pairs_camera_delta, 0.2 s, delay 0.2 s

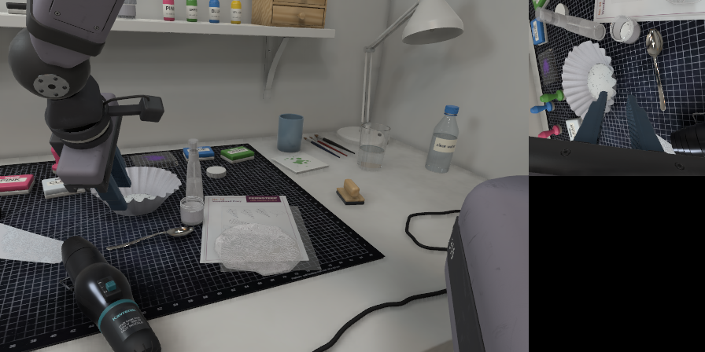R -234 27 605, -8 51 85, 3 86 -51, 31. Camera 356, 5 -92 -40

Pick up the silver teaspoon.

position x=+0 y=+2 z=+4 rotation rx=-0.1 ry=+0.1 rz=+0.1
